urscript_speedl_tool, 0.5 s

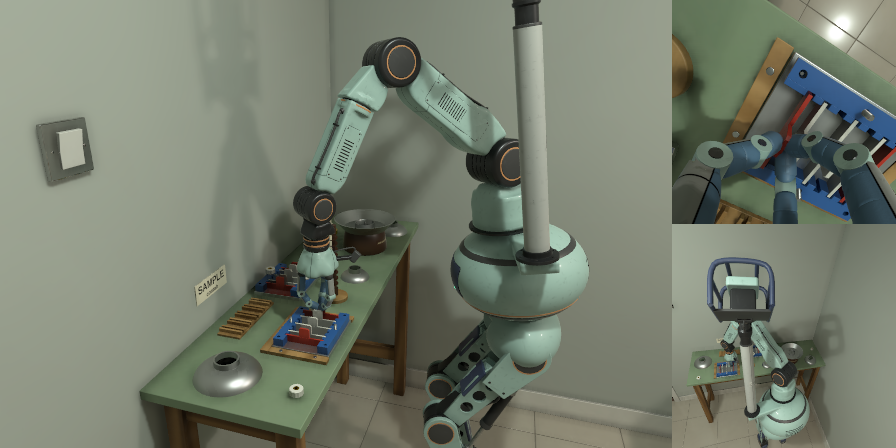R -49 576 1063, 2 100 5, -32 5 -95, 2, tips 0 -10 146, 6 6 145, -7 5 144. Base. Camera 634, -1 33 94, 100 2 0

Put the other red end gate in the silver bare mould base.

speedl(in_tool([-0.001, 0.001, 0.013, -0.03, 0.01, 0.00]), a=5)
rq_move(255)
set_thumb([0.000, -0.015, 0.009])
set_index([0.011, 0.011, 0.009])
set_middle([-0.011, 0.011, 0.009])
set_base([0.000, 0.000, 0.000])
